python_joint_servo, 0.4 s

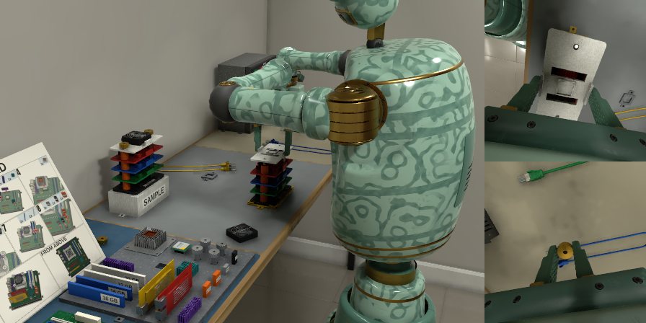R joints 82 63 -73 42 116 -102 -80, 493 -642 91, 1 1 -100, -100 1 -1, 24. L joints 95 -11 -89 87 122 -113 44, 369 -135 145, 1 1 -100, 100 -1 1, 75. Torso joints 292. Base. Camera -159 1404 698, 35 -87 -34, -93 -38 1
right.servo_j([1.423, 1.104, -1.275, 0.727, 2.033, -1.781, -1.396])
right.gripper.move(0.024)
left.servo_j([1.651, -0.192, -1.551, 1.517, 2.127, -1.964, 0.772])
left.gripper.move(0.075)
torso.move(0.292)
base.move(0.000, 0.000, 0.000)

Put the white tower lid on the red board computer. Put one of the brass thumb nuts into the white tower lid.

right.gripper.move(0.019)
left.servo_j([1.646, -0.191, -1.555, 1.522, 2.119, -1.960, 0.773])
left.gripper.move(0.070)
